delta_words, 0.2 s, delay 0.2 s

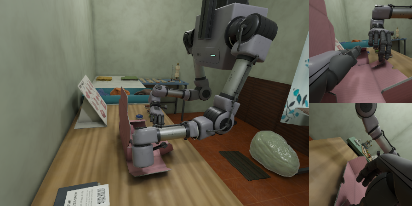R 41 421 822, -9 89 -45, 26 -42 -87, 47, tips 16 16 125, 23 77 126, 5 78 126, -11 40 66, -27 38 59. L 2 444 672, 31 76 57, 49 39 -78, 29, tips 55 -104 74, 30 -143 97, 5 -153 102, -20 -145 97, -44 -122 85. Base. Camera 1256, 2 31 95, 100 -6 0

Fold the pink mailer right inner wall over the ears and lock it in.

R left 28 up 73 away 12 tipaway 3 ccw 1 tipright 2 open 26t500486500i501513500m500513500r500500500l500500500 L right 4 down 7 away 1 tipaway 2 tipright 4 open 1i500500499r500500500l500500500 B500500500
